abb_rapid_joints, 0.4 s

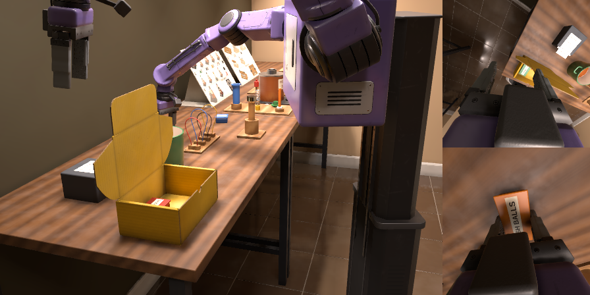R joints 92 55 37 48 -37 -59 38, 528 -610 22, 8 -7 -99, -66 -75 0, 56. L joints 153 18 24 91 -10 -76 47, 553 200 371, 15 0 -99, 0 -100 0, 80. Torso joints 825. Base. Camera 246 1000 508, 4 -94 -33, -100 -3 -3
T_ROB_R: MoveAbsJ [91.8,54.9,37.3,47.8,-36.6,-58.5,37.8], vmax, fine, tool0;
T_ROB_R: g_MoveTo 55.8;
T_ROB_L: MoveAbsJ [153.0,18.2,24.5,90.8,-10.1,-75.9,47.4], vmax, fine, tool0;
T_ROB_L: g_MoveTo 80.4;
Set_torso [825.0];
Set_base [0.0,0.0,0.0];

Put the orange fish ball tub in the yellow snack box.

T_ROB_R: MoveAbsJ [100.7,59.6,37.0,56.1,-43.9,-62.5,44.2], vmax, fine, tool0;
T_ROB_R: g_MoveTo 52.8;
T_ROB_L: MoveAbsJ [153.1,18.3,24.4,91.0,-10.2,-75.7,47.4], vmax, fine, tool0;
